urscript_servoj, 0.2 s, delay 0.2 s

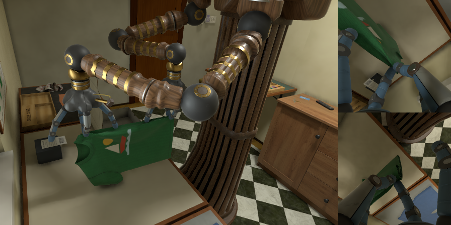R joints 6 71 -96 123 71 -95 19, 360 144 1076, 0 0 -100, -14 99 0, 0, tips 0 -9 179, 116 0 177, 0 11 179, -116 0 177. L joints 39 66 -79 92 65 -101 -34, 731 195 1077, 0 0 -100, -14 99 1, 0, tips 0 8 179, 116 0 177, 1 -9 179, -116 0 177. Torso joints 503. Base. Camera 759 968 1568, -38 -80 -47, -92 38 9
servoj([0.1041, 1.2453, -1.6674, 2.1387, 1.2443, -1.6660, 0.3252]) # right
rq_move(255) # right
set_thumb([0.000, -0.009, 0.179]) # right
set_index([0.116, 0.000, 0.177]) # right
set_middle([0.000, 0.011, 0.179]) # right
set_ring([-0.116, 0.000, 0.177]) # right
servoj([0.6870, 1.1452, -1.3816, 1.6041, 1.1391, -1.7607, -0.5986]) # left
rq_move(255) # left
set_thumb([0.000, 0.008, 0.179]) # left
set_index([0.116, 0.000, 0.177]) # left
set_middle([0.001, -0.009, 0.179]) # left
set_ring([-0.116, 0.000, 0.177]) # left
set_torso([0.503])
set_base([0.000, 0.000, 0.0000])

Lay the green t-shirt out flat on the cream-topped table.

servoj([0.0301, 1.2235, -1.6862, 2.0559, 1.2057, -1.6303, 0.3245]) # right
set_thumb([0.000, 0.015, 0.162]) # right
set_index([0.115, 0.000, 0.177]) # right
set_middle([0.000, -0.024, 0.154]) # right
set_ring([-0.115, 0.000, 0.177]) # right
servoj([0.7504, 1.1170, -1.4089, 1.6059, 1.1108, -1.7367, -0.6531]) # left
set_thumb([0.000, -0.016, 0.162]) # left
set_index([0.115, 0.000, 0.177]) # left
set_middle([0.000, 0.024, 0.154]) # left
set_base([0.000, 0.000, 0.0002])
